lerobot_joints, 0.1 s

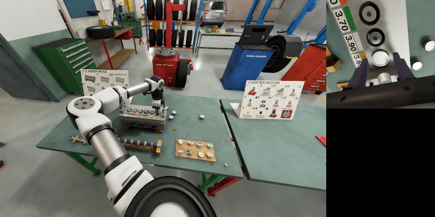R joints -59 101 100 93 80 79 57, 774 123 940, 0 0 -100, 100 0 0, 50. Torso joints 681. Base. Camera 252 12 1477, 71 10 -69, 14 -99 0
{"j1.pos": -58.5, "j2.pos": 100.9, "j3.pos": 100.2, "j4.pos": 93.1, "j5.pos": 79.7, "j6.pos": 79.2, "j7.pos": 57.1, "grip.pos": 46, "t1.pos": 681.5, "forward.pos": 0.0, "left.pos": 0.0, "turn_left.pos": 0.0}

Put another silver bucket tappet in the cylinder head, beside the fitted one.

{"j1.pos": -57.8, "j2.pos": 103.4, "j3.pos": 97.6, "j4.pos": 92.5, "j5.pos": 77.0, "j6.pos": 81.8, "j7.pos": 56.7, "grip.pos": 52, "t1.pos": 681.5, "forward.pos": -0.2, "left.pos": -0.2, "turn_left.pos": 0.0}
